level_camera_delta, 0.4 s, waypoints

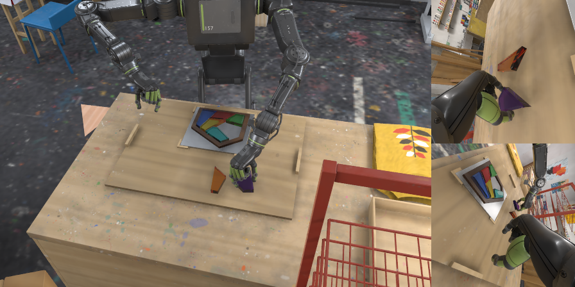R -302 968 1166, -12 90 -41, 96 0 -28, 36, tips 15 12 124, 15 82 125, 6 44 74, -10 40 66, -21 39 59. L 53 1072 873, 14 92 -38, 94 0 35, 31, tips 15 -14 124, 15 -77 125, 6 -44 71, -10 -40 63, -21 -39 57. Base. Camera 1111, -3 71 70, 100 4 0

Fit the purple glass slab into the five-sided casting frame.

R500500500t500499500i500500500m500500500r500500500l500500499 L495462526500480500485t500482497i501518497m500500495r500500495l501499497 B500500500
